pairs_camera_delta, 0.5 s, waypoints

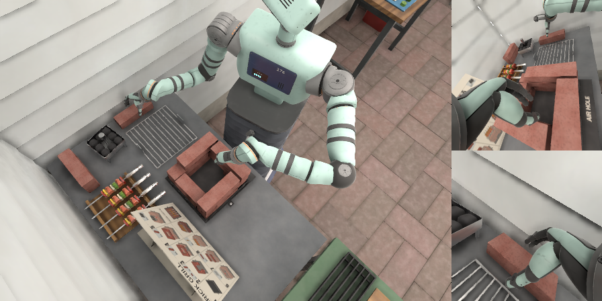R -435 -196 1390, -28 62 73, -78 -59 21, 73, tips 13 -4 104, 20 81 105, 5 82 105. L 3 40 1148, 8 27 96, 100 -6 -7, 24, tips 13 -21 105, 20 -57 105, 5 -57 106. Base. Camera 1295, 6 -42 -91

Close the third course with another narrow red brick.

R: position x=-12 y=-15 z=+21 rotation rx=+0.6 ry=+5.1 rz=+6.4 grip=+1 thumb thumb_x=+0 thumb_y=-1 thumb_z=+1 middle middle_x=+0 middle_y=+0 middle_z=+0 | L: position x=+0 y=+0 z=+0 rotation rx=+0.0 ry=-0.1 rz=+0.0 grip=-1 thumb thumb_x=+0 thumb_y=+0 thumb_z=+0 index index_x=+0 index_y=+0 index_z=+0 middle middle_x=+0 middle_y=+0 middle_z=+0 | base forward=+0 left=+0 turn_left=+0.0
